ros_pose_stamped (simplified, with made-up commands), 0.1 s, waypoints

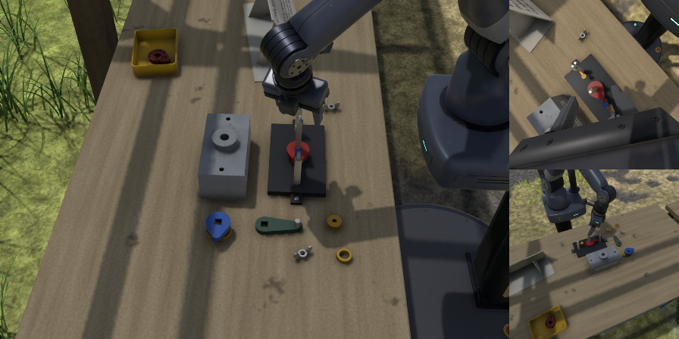R 438 104 156, -14 -34 -93, -92 40 -1, 62. Base. Camera 471 964 958, 5 -66 -75, -100 -6 -1
pose: {position: {x: 0.4379, y: 0.1043, z: 0.1557}, orientation: {x: 0.537, y: -0.822, z: 0.107, w: 0.157}}
gripper: {position: 0.0617}
base: {forward: 0.0000, left: 0.0000, turn_left: 0.000}

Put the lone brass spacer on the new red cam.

pose: {position: {x: 0.3949, y: 0.2210, z: 0.1085}, orientation: {x: 0.539, y: -0.820, z: 0.110, w: 0.156}}
gripper: {position: 0.0437}
base: {forward: 0.0005, left: 0.0000, turn_left: 0.001}
